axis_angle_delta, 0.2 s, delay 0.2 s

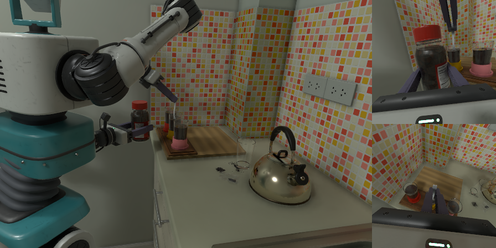R 539 -122 209, 64 -39 -67, -52 -85 0, 9. L 467 -21 87, 99 -16 0, -16 -99 0, 74. Base. Camera -332 -654 437, 84 45 -32, 48 -87 5

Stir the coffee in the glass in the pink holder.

right position: 1.1 0.1 -1.1; rotation: 0.01 0.77 -0.64 0.1; gripper: 0.0
left position: 0.0 0.0 0.1; rotation: 0.29 0.78 -0.56 0.1; gripper: 6.4
base: 0.0 0.0 0.0
